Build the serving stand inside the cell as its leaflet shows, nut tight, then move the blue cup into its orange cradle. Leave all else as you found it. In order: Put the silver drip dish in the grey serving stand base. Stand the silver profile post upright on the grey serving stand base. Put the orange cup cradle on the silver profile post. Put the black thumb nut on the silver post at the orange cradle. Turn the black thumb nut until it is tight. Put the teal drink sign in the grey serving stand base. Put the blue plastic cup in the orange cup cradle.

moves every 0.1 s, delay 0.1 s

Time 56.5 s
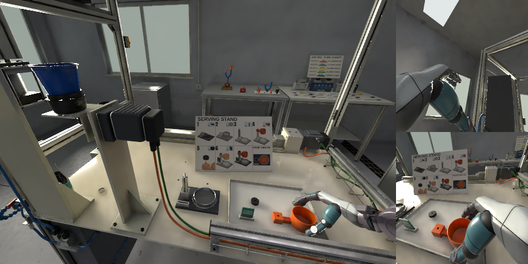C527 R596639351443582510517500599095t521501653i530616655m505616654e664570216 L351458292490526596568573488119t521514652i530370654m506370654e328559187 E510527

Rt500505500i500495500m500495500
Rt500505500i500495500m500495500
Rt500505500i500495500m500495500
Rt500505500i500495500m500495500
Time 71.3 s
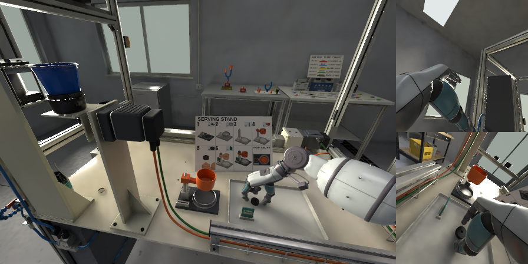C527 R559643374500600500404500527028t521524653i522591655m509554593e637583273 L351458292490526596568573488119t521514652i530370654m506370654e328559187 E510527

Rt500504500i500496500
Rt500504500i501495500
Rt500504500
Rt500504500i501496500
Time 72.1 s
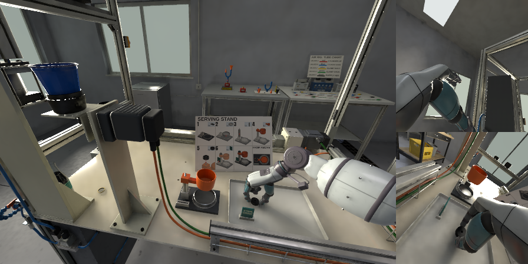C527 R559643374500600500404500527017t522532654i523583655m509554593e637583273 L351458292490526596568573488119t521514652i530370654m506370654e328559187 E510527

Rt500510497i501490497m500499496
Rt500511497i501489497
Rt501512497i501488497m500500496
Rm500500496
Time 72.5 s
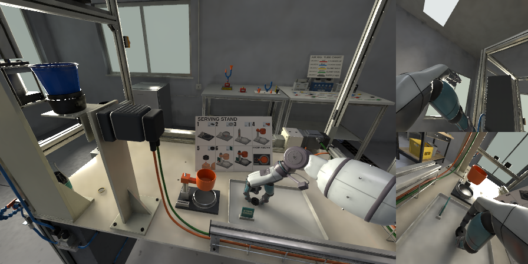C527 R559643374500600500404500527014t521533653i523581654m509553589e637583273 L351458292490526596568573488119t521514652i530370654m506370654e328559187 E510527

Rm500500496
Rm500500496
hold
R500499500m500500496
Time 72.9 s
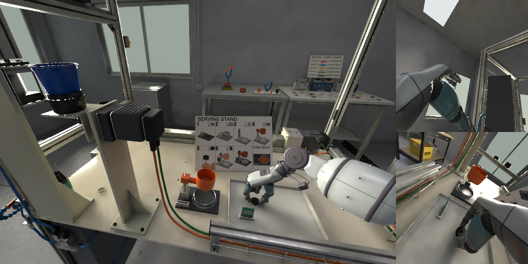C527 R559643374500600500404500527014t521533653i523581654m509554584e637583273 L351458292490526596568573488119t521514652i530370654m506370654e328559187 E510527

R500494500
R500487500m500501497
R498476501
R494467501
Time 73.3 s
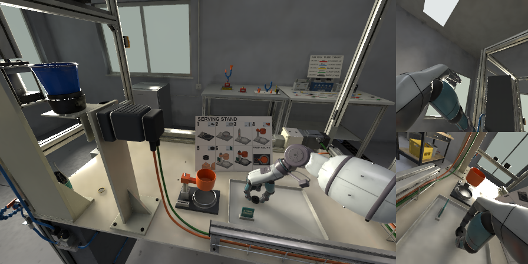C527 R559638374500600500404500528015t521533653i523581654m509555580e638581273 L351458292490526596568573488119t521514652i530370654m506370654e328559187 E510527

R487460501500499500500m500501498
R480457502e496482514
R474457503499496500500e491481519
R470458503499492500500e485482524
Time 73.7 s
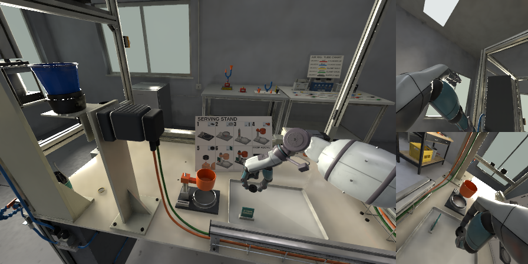C527 R551621375500600500403500525015t521533653i523581654m509556578e636574278 L351458292490526596568573488119t521514652i530370654m506370654e328558187 E510527

R467459505500487500500e479485528
R466461505500484500500e475484531
R463466504500485500500
R460471504500487500500
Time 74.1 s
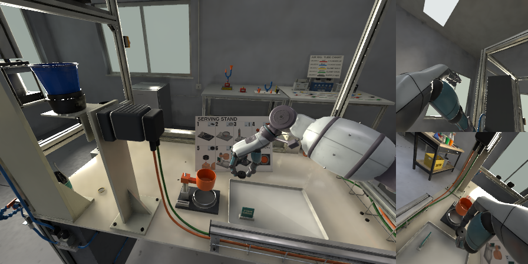C527 R537605377500600500400500505015t521533653i523581654m509556578e626568290 L351458292490526596568573488119t521514652i530370654m506370654e328558187 E510527

R456482504499491500500
R452490505499495500500e469494526
R449496506500498500500e469496524
R447498506e468497522
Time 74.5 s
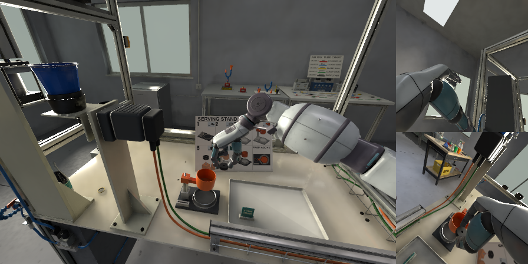C527 R518599379500600499400500496015t521533653i523581654m509556578e613565301 L351458292490526596568573488119t521514652i530370654m506370654e328558187 E510527

R447501506t503512498e466500521
R447502506e466499520
R450505505e467501518
R455506504e469501515
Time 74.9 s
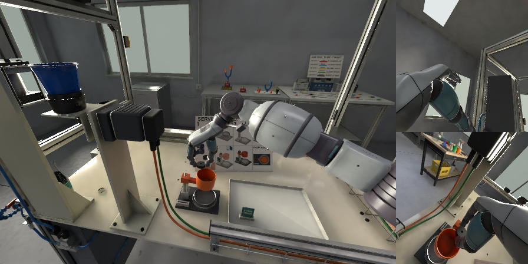C527 R496600381501600499400501496015t522533653i523582654m509556578e599565310 L351458292490526596568573488119t521514652i530370654m506370654e328558187 E510527

R467504503
R479503502
R490502501
hold
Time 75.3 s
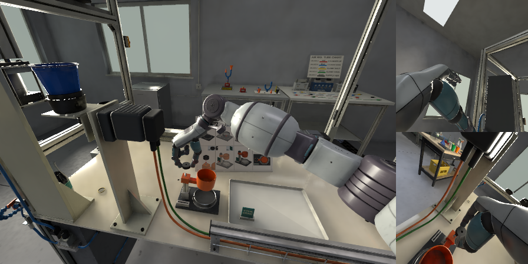C527 R485602382500600500400500496015t522533653i523582654m509556578e591566313 L351458292490526596568573488119t521514652i530370654m506370654e328559187 E510527

hold
hold
R500502499
R500503499t500511497
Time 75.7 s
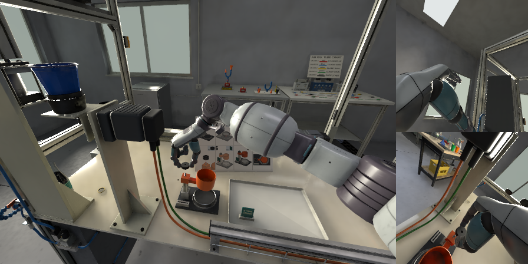C527 R485602382500600500400500496015t522533653i523582654m509556578e591566313 L351458292490526596568573488119t521514652i530370654m506370654e328559187 E510527

R499506499
R499507499
R499508499
R500507500
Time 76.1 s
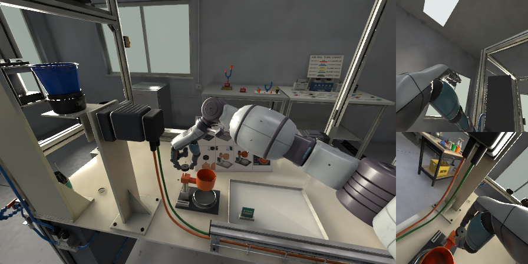C527 R485605382500600500400500496015t521533653i523582654m509556578e591567312 L351458292490526596568573488119t521514652i530370654m506370654e328559187 E510527

R500506500
R500504500
hold
hold
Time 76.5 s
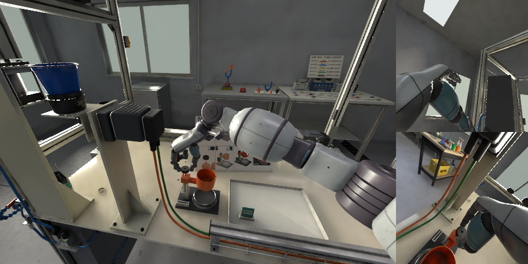C527 R485607382500600500400500496015t521533653i523582654m509556578e591569312 L351458292490526596568573488119t521514652i530370654m506370654e328559187 E510527

hold
R500500500
R500501500
R500502500
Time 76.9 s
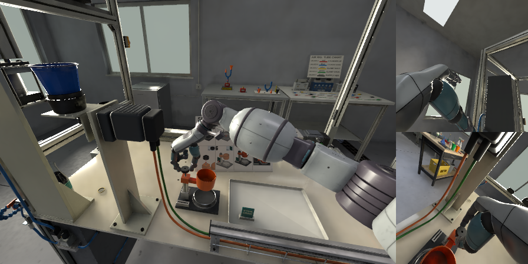C527 R485607382500600500400500496015t521533653i523582654m509556578e591569312 L351458292490526596568573488119t521514652i530370654m506370654e328559187 E510527

R500503500
R500503500
R500502500
R500502500
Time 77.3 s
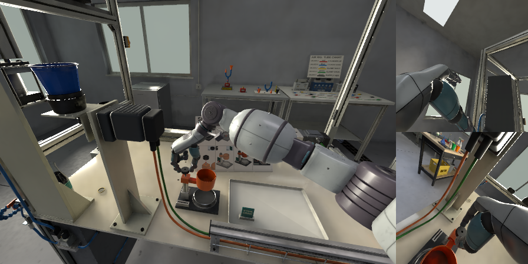C527 R485608382500600500400500496015t521533653i523582654m509556578e591569312 L351458292490526596568573488119t521514652i530370654m506370654e328559187 E510527

R500503500
R500504500
R500500500
hold
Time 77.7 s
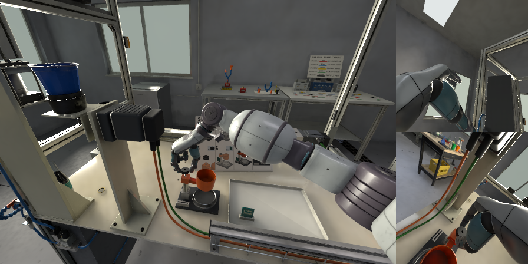C527 R485608382500600500400500496015t521533653i523582654m509556578e591570312 L351458292490526596568573488119t521514652i530370654m506370654e328559187 E510527

hold
hold
hold
hold
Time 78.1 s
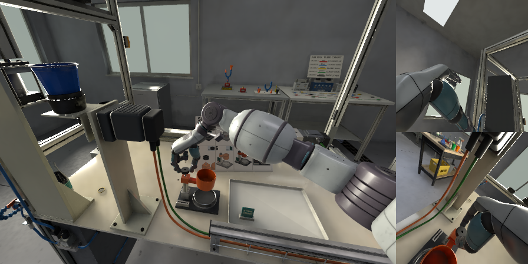C527 R485608382500600500400500496015t521533653i523582654m509556578e591569312 L351458292490526596568573488119t521514652i530370654m506370654e328559187 E510527

R500500500
R499499500
R499498500
R499498501
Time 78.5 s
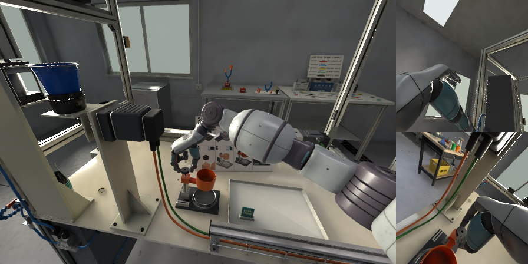C527 R485608382500600500400500496015t521533653i523582654m509556578e591569312 L351458292490526596568573488119t521514652i530370654m506370654e328559187 E510527

R499498501t503511498
hold
R499499500
hold
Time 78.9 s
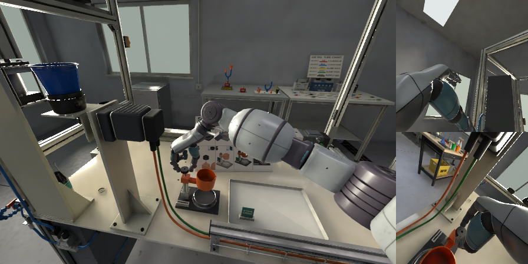C527 R485607382500600500400500496015t522533653i523582654m509556578e591569312 L351458292490526596568573488119t521514652i530370654m506370654e328559187 E510527

hold
hold
hold
hold
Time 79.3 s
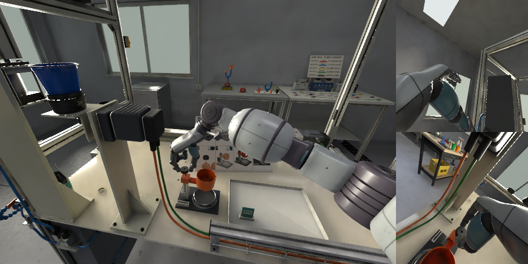C527 R484607382500600500400500496015t522533653i523582654m509556578e591569312 L351458292490526596568573488119t521514652i530370654m506370654e328559187 E510527

R501501500
R501502500
R500503500
R500503500
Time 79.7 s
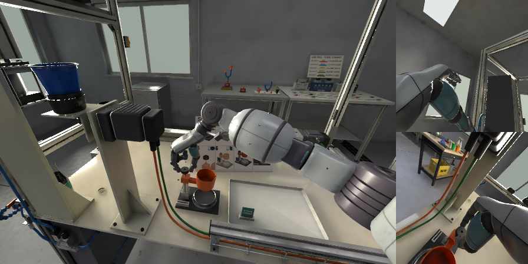C527 R485608382500600500400500496015t522533653i523582654m509556578e591569312 L351458292490526596568573488119t521514652i530370654m506370654e328559187 E510527

R500503500t500511498
R500503500
R500500500
hold
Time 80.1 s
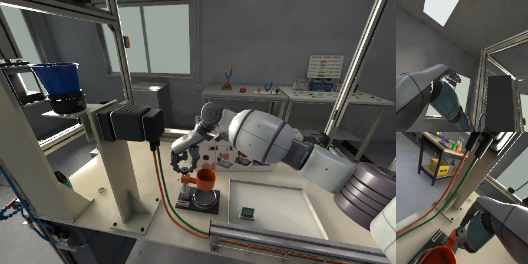C527 R485608382500600500400500496015t522533653i523581654m509556578e591570312 L351458292490526596568573488119t521514652i530370654m506370654e328559187 E510527

hold
hold
hold
hold
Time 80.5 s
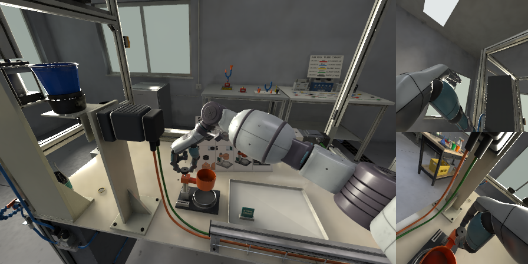C527 R485608382500600500400500496015t521533653i523581654m509556578e591570312 L351458292490526596568573488119t521514652i530370654m506370654e328559187 E510527

R500500500
R500499500
R501498499501500500500
R501497499
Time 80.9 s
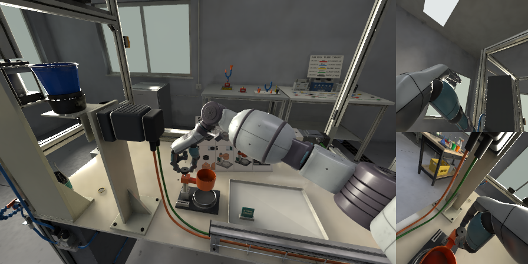C527 R485608382500600500400500496015t521533653i523581654m509556578e591570312 L351458292490526596568573488119t521514652i530370654m506370654e328559187 E510527

R501498499
R501499499
hold
hold
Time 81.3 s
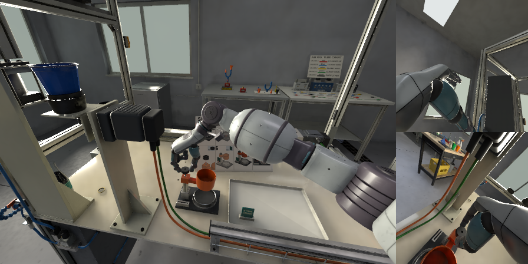C527 R485607382500600501400500496015t521533653i523581654m509556578e592569312 L351458292490526596568573488119t521514652i530370654m506370654e328559187 E510527

hold
hold
hold
R500501500499500501500
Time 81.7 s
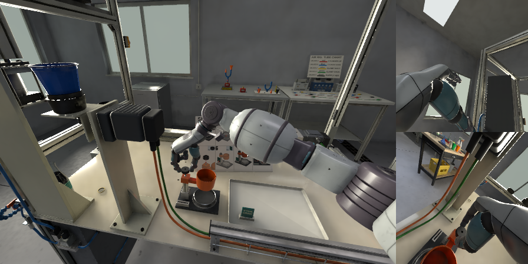C527 R485607382500600501400500496015t521533653i523581654m509556578e592569312 L351458292490526596568573488119t521514652i530370654m506370654e328559187 E510527

hold
R500502500
R500502500
R500503500
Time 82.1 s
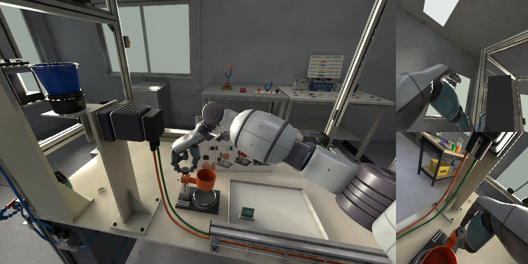C527 R485608382499600500400499496015t521533653i523581654m509556578e592570312 L351458292490526596568573488119t521514652i530370654m506370654e328559187 E510527

R500503500
R500504499
R500505499
R500505500
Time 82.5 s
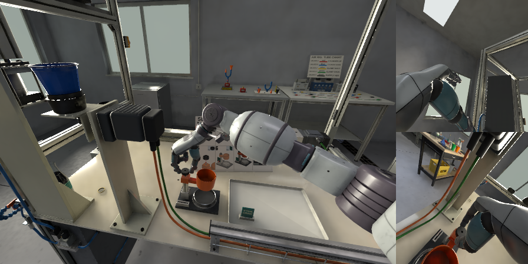C527 R485610381499600500400499496015t521533653i523581654m509556578e592571311 L351458292490526596568573488119t521514652i530370654m506370654e328559187 E510527

R500504500
R500503500
hold
R500501500
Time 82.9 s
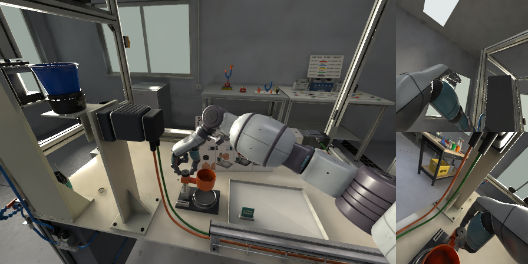C527 R485611381499600500400499496015t521533653i523581654m509556578e592572311 L351458292490526596568573488119t521514652i530370654m506370654e328559187 E510527

R500501500
R500502500
hold
R500500500
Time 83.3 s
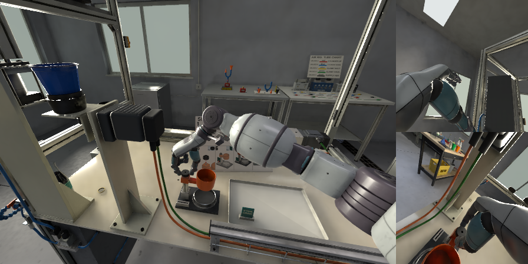C527 R485611382499600500400499496015t521533653i523581654m509556578e592572311 L351458292490526596568573488119t521514652i530370654m506370654e328559187 E510527

hold
hold
hold
hold
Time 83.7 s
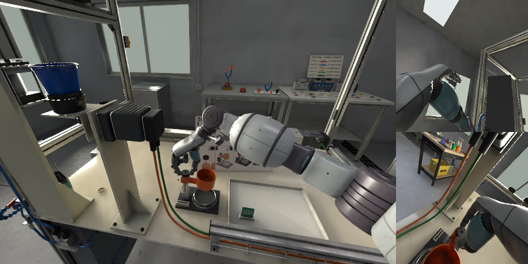C527 R485611381499600500400499496015t521533653i523581654m509556578e592572311 L351458292490526596568573488119t521514652i530370654m506370654e328559187 E510527

hold
Rt501511498i502490498
Rt500502499i500498499m500500502
Rt500495500i500505500m500500503
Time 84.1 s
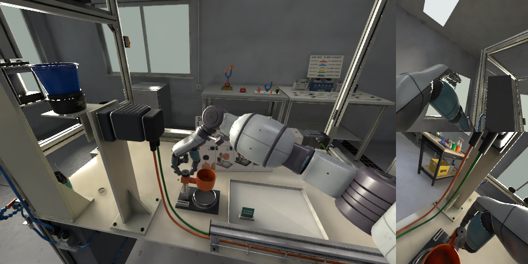C527 R485611381499600500400499496016t521532653i523582655m509556579e592572311 L351458292490526596568573488119t521514652i530370654m506370654e328559187 E510527

Rt496496500i503504500m500500504
Rt489499500i510501500
Rt483505500i516495500m500500503
Rt483510500i517491500
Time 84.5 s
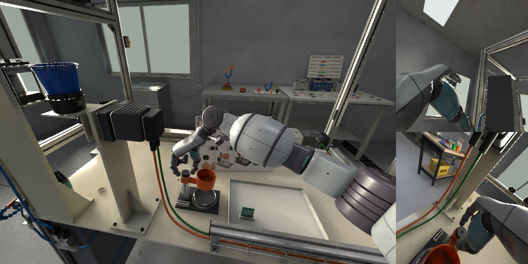C527 R485611381499600500400499496019t510530653i534583655m509555583e592572311 L351458292490526596568573488119t521514652i530370654m506370654e328559187 E510527

Rt490510500i510490500
Rt499511500i501490499m500500501
Rt507511500i495489498m500500501
Rt509511499i493490497m500500501
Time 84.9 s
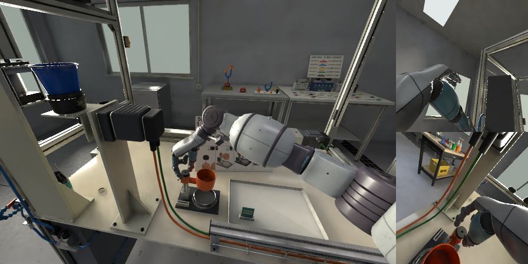C527 R485611381499600500400499496001t502542654i542572654m509555585e592572311 L351458292490526596568573488119t521514652i530370654m506370654e328559187 E510527

Rt510506500i495494498m500500501
Rt510504500i495494498
Rt511504500i494495498m500500501
Rt512504499i493495497
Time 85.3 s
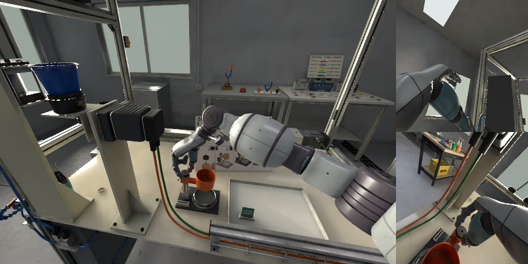C527 R485611381499600500400499496005t505539654i539574655m509555586e592572311 L351458292490526596568573488119t521514652i530370654m506370654e328559187 E510527

Rt513505498i492495497
Rt513506498i491494497
Rt513508497i492493497
Rt512510497i493492497
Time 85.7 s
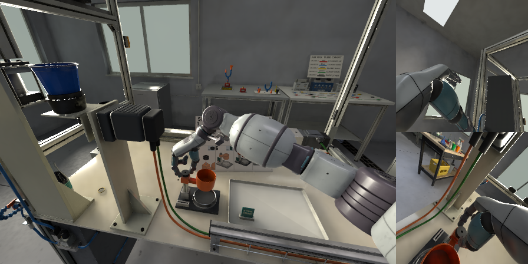C527 R485611381499600500400499496014t515533654i528579655m509555586e592572311 L351458292490526596568573488119t521514652i530370654m506370654e328559187 E510527

Rt510511497
Rt503499500i497502500m500500501
Rt501496500i499505500
Rt499497500i501505500
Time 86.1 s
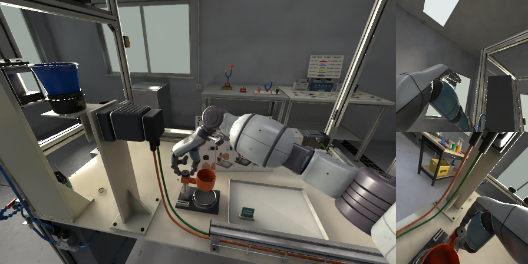C527 R485611381499600500400499496019t521530654i523583654m509555587e592572311 L351458292490526596568573488119t521514652i530370654m506370654e328559187 E510527

Rt492499500i507502500
Rt485504500i514497500
Rt481509500i517491500
Rt486511500i513490500
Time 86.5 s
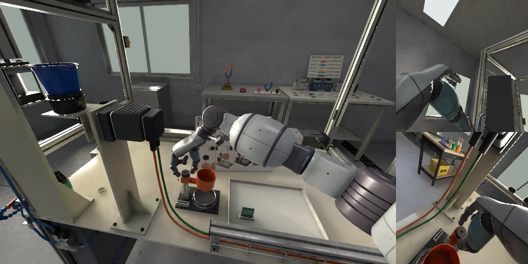C527 R485611381499600500400499496016t506532654i538582655m509555587e592572311 L351458292490526596568573488119t521514652i530370654m506370654e328559187 E510527

Rt496510499i505490499
Rt505511499i497490498
Rt509511499i493489497
Rt509505500i494493498
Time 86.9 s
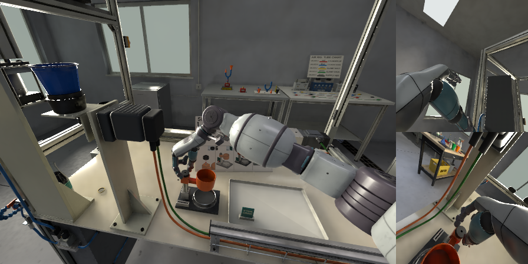C527 R485611381499600500400499496001t503543653i541572654m509555587e592572311 L351458292490526596568573488119t521514652i530370654m506370654e328559187 E510527

Rt510505500
Rt510504500i494494498
Rt511505499i493495497
Rt512505498i492495497
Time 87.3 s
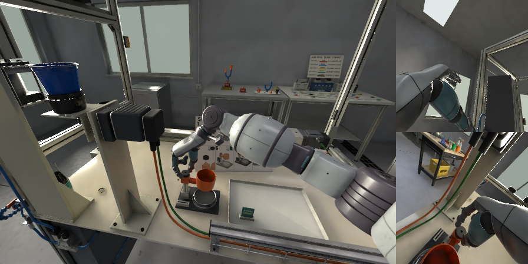C527 R485611381499600500400499496006t506538654i537575655m509555587e592572311 L351458292490526596568573488119t521514652i530370654m506370654e328559187 E510527

Rt514506498i492495497
Rt514507498i492494497
Rt513509498i493492498
Rt511510498i495491498
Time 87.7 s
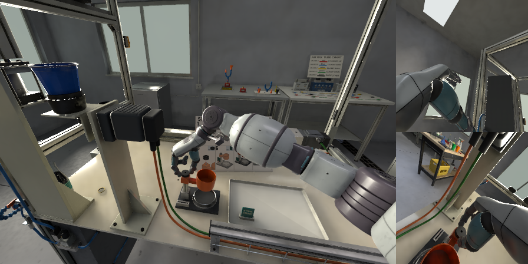C527 R485611381499600500400499496015t517533654i527580654m509555587e592572311 L351458292490526596568573488119t521514652i530370654m506370654e328559187 E510527

Rt505500500i496501500
Rt502497500i498504500
Rt501496499i500505499
R500500500t496497499i504503499
